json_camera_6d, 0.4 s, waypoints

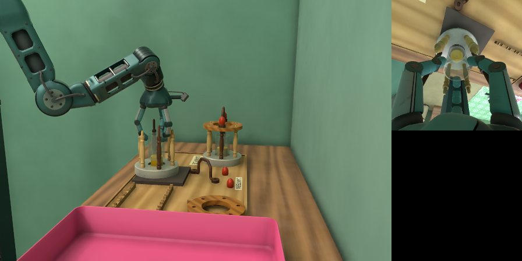R -123 16 1119, -1 98 21, -28 20 -94, 48, tips 0 -32 152, 28 16 152, -29 16 152. Base. Camera 387, 1 -98 -21
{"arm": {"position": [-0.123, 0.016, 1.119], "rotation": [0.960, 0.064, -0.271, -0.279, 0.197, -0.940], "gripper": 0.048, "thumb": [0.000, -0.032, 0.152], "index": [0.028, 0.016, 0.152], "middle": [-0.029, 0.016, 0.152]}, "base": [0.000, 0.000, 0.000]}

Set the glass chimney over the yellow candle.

{"arm": {"position": [-0.124, 0.018, 1.120], "rotation": [0.960, 0.047, -0.275, -0.279, 0.187, -0.942], "gripper": 0.033, "thumb": [0.000, -0.021, 0.149], "index": [0.014, 0.008, 0.147], "middle": [-0.015, 0.009, 0.148]}, "base": [0.000, 0.000, 0.000]}
